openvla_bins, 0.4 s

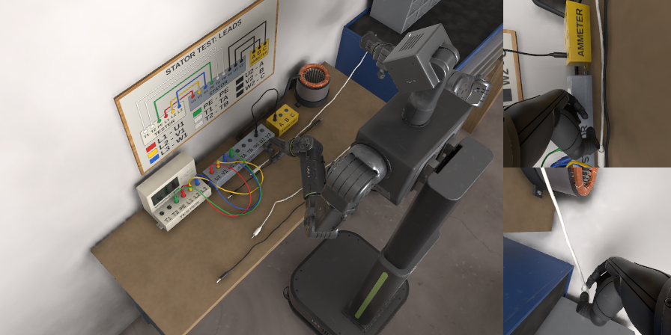R 457 -476 1872, 42 -42 81, -88 -41 24, 2, tips 15 29 91, 15 48 92, 5 38 53, -8 34 48, -18 34 43. L 56 -40 1802, -65 59 48, 36 79 -49, 8, tips 15 -24 90, 15 -54 92, 5 -37 62, -8 -34 56, -18 -33 50. Base. Camera 2383, 1 -53 -85

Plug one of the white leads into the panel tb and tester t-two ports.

130 119 122 135 131 126 0 128 128 128 128 128 128 128 128 128 128 128 128 128 128 128 128 128 128 128 128 128 27 128 128 128 128 128 128 128 128 128 128 128 128 128 128 128 128 128 128
